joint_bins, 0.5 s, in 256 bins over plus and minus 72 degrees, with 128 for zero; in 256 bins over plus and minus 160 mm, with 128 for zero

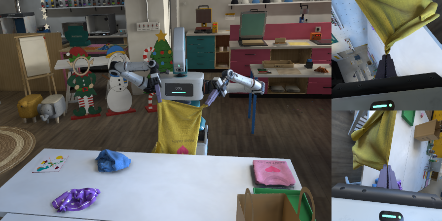R joints 136 42 -95 122 -83 72 168, 444 -74 1099, 62 26 -74, 77 2 64, 3. L joints 93 83 -58 132 92 -61 -72, 462 226 1097, 74 -44 -51, -37 37 -85, 3. Torso joints 255. Base. Camera 2219 350 1725, -91 -20 -35, -20 98 -4

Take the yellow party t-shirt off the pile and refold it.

128 128 128 128 128 128 128 3 117 144 122 134 127 164 90 0 128 128 128 128
